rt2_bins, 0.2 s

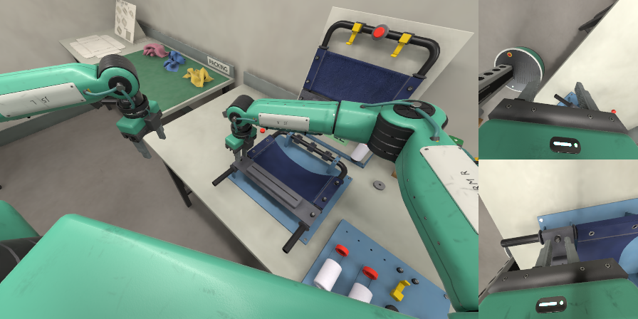R 565 132 915, 0 0 -100, 87 -49 0, 27. L 431 369 1050, 0 0 -100, 100 -1 0, 72. Base. Head 15 51. Camera 130 23 1448, 61 16 -78, 26 -97 0

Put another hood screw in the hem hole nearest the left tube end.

0 120 110 148 128 128 128 193 128 128 128 128 128 128 88 128 128 128 128 128
